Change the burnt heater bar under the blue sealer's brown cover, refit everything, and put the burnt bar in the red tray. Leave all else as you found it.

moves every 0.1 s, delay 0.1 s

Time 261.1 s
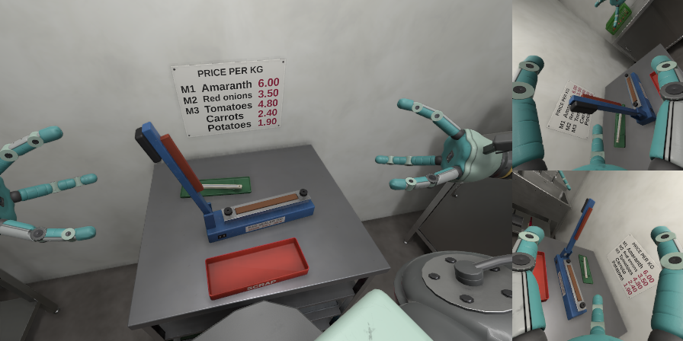C543 R565565342404507528526485595142t500418647i571541647m429541647e630523267 L431563318588507547540541418142t500582647i571459647m429459647e363553222 E467542

Re508534486
Re507535487
Re506537488
Re504534492
Re503535493
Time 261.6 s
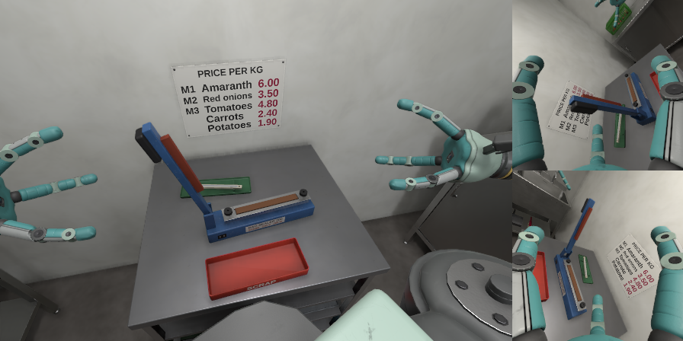C543 R565565342404507528527485595142t500418647i571541647m429541647e634539260 L431563318588507547540541418142t500582647i571459647m429459647e363553222 E467542

Re502535494
Re502530496
hold
hold
hold
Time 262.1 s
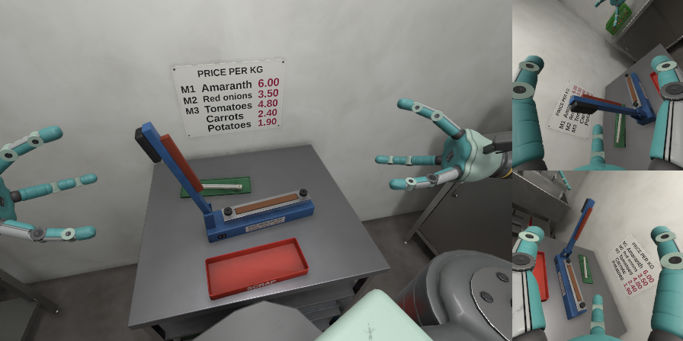C543 R565565342404507528527485595142t500418647i571541647m429541647e635553257 L431563318588507547540541418142t500582647i571459647m429459647e363553222 E467542

hold
B501501506
B504503519
B508506535
B511509550
B514511562
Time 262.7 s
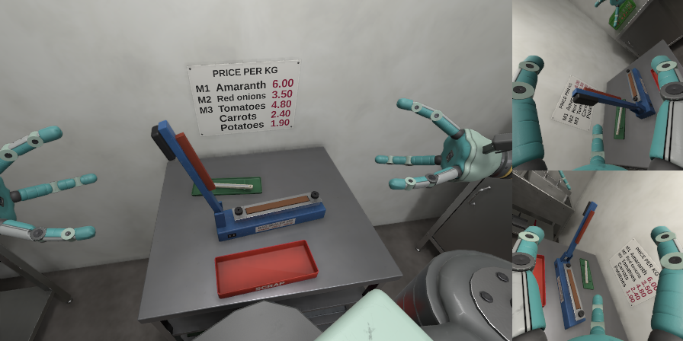C543 R564565342404507528527485595142t500418647i571541647m429541647e634553255 L431562318588507547540541418142t500582647i571459647m429459647e362553224 E467542

B515512569
B516513571
B515512568
B513511561
B510509549
